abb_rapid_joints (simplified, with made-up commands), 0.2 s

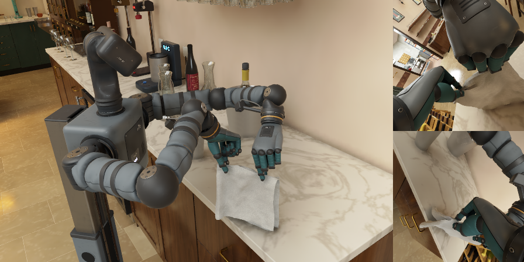R joints 103 31 -80 120 -97 73 -165, 382 14 192, 25 -18 -95, 32 94 -9, 0, tips 15 38 125, 19 52 126, 6 46 62, -10 43 56, -22 42 51. L joints 91 23 -71 69 116 -78 -59, 488 -11 193, 11 -14 -98, 25 96 -11, 0, tips 16 -41 126, 17 -56 127, 7 -45 62, -10 -43 56, -22 -42 51. Torso joints 779. Camera 510 -784 716, -23 86 -45, 97 23 -6
T_ROB_R: MoveAbsJ [103.1,30.7,-79.6,119.7,-96.5,73.5,-164.8], v10, fine, tool0;
T_ROB_R: g_MoveTo 0.0;
T_ROB_R: Set_thumb [14.9,38.0,124.9];
T_ROB_R: Set_index [18.7,51.7,125.9];
T_ROB_R: Set_middle [6.3,45.7,62.1];
T_ROB_R: Set_ring [-10.0,43.2,55.7];
T_ROB_R: Set_little [-22.1,42.3,50.9];
T_ROB_L: MoveAbsJ [90.8,23.0,-70.8,69.4,116.0,-78.1,-59.3], v10, fine, tool0;
T_ROB_L: g_MoveTo 0.0;
T_ROB_L: Set_thumb [15.7,-41.1,125.5];
T_ROB_L: Set_index [17.0,-55.8,126.8];
T_ROB_L: Set_middle [6.6,-45.2,62.0];
T_ROB_L: Set_ring [-9.9,-42.8,55.8];
T_ROB_L: Set_little [-21.8,-41.8,50.7];
Set_torso [778.5];

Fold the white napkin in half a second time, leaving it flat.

T_ROB_R: MoveAbsJ [105.5,31.2,-79.7,121.2,-94.4,77.6,-162.9], v100, fine, tool0;
T_ROB_R: Set_thumb [16.2,57.0,117.8];
T_ROB_R: Set_index [19.6,32.6,117.7];
T_ROB_R: Set_ring [-10.1,43.3,55.5];
T_ROB_R: Set_little [-21.8,42.3,51.1];
T_ROB_L: MoveAbsJ [89.2,22.2,-69.2,71.0,117.1,-76.4,-59.0], v150, fine, tool0;
T_ROB_L: Set_thumb [17.1,-61.9,117.4];
T_ROB_L: Set_index [20.1,-31.2,116.8];
T_ROB_L: Set_middle [6.7,-44.5,62.2];
T_ROB_L: Set_ring [-10.0,-43.0,55.6];
T_ROB_L: Set_little [-21.3,-41.4,51.3];
